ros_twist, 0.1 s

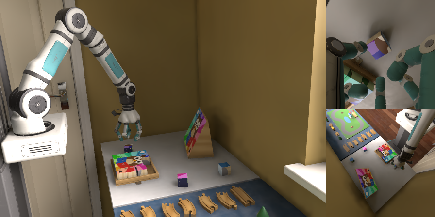R 454 256 86, 0 1 -100, 98 -22 0, 51, tips 0 -47 147, 26 -8 108, 16 21 147, -16 21 147, -25 -8 108. Base. Camera 258 -1185 631, 24 93 -27, 96 -26 -6

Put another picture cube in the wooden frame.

twist: {linear: {x: 0.003, y: 0.019, z: -0.007}, angular: {x: 0.00, y: 0.00, z: 0.00}}
gripper: {position: 0.051}
thumb: {thumb_x: 0.000, thumb_y: 0.000, thumb_z: 0.000}
index: {index_x: 0.000, index_y: 0.000, index_z: 0.000}
middle: {middle_x: 0.000, middle_y: 0.000, middle_z: 0.000}
ring: {ring_x: 0.000, ring_y: 0.000, ring_z: 0.000}
little: {little_x: 0.000, little_y: 0.000, little_z: 0.000}
cmd_vel: {linear: {x: 0.000, y: 0.000}, angular: {z: 0.00}}
